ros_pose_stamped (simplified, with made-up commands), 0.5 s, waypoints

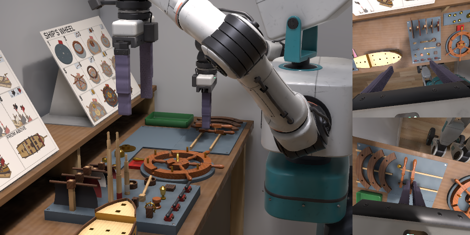R 372 -367 51, 1 -1 -100, -6 100 -1, 9. L 380 290 290, 0 0 -100, 0 -100 0, 128. Base. Camera 0 1392 584, 25 -93 -27, -97 -26 -1
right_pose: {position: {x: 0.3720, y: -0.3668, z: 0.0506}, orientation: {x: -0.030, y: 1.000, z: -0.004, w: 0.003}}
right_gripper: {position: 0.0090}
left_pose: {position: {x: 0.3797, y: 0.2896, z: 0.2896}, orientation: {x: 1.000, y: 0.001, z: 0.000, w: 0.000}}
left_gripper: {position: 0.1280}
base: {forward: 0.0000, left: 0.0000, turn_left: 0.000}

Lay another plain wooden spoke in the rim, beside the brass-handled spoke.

right_pose: {position: {x: 0.3920, y: -0.2676, z: 0.0765}, orientation: {x: -0.464, y: 0.884, z: -0.054, w: 0.030}}
right_gripper: {position: 0.0000}
left_pose: {position: {x: 0.3801, y: 0.2898, z: 0.2893}, orientation: {x: 1.000, y: 0.001, z: 0.000, w: 0.001}}
